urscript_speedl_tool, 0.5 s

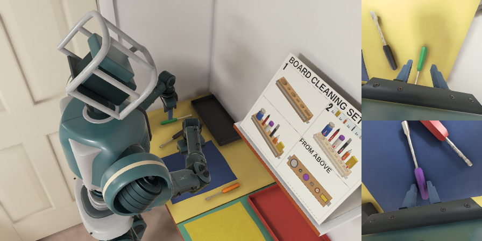R 34 1280 1011, 0 100 -2, -91 -1 -41, 27. L -69 1235 1249, 0 100 -1, -36 1 93, 47. Base. Camera 2078, -1 72 70, 100 1 0

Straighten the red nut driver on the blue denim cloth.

speedl(in_tool([0.005, 0.003, -0.030, 0.00, 0.00, -0.03]), a=5) # right
rq_move(193) # right
speedl(in_tool([0.000, 0.001, 0.000, 0.00, 0.00, 0.00]), a=5) # left
rq_move(146) # left
set_base([0.000, 0.000, 0.000])
